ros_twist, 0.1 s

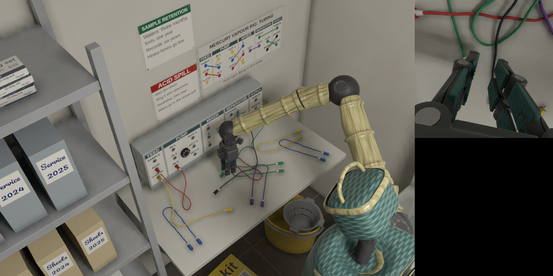R 779 -159 66, 1 5 -100, -96 27 1, 26. Base. Camera -166 687 1539, 56 -44 -71, -67 -74 -7

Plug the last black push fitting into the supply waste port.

twist: {linear: {x: -0.040, y: 0.150, z: -0.021}, angular: {x: -0.02, y: 0.01, z: 0.71}}
gripper: {position: 0.026}
cmd_vel: {linear: {x: 0.000, y: 0.000}, angular: {z: 0.00}}
